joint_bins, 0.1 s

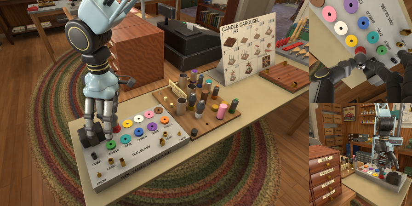R joints 17 44 24 95 -20 46 -100, 774 0 136, 0 3 -100, -42 91 3, 20, tips 0 -22 175, 30 95 176, 0 21 177, -30 95 176. Torso joints 507. Camera 398 239 560, 44 -59 -68, -82 -58 -3

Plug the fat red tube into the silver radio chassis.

128 129 128 128 128 127 128 8 128 128 128 128 128 128 128 128 128 128 128 128 128
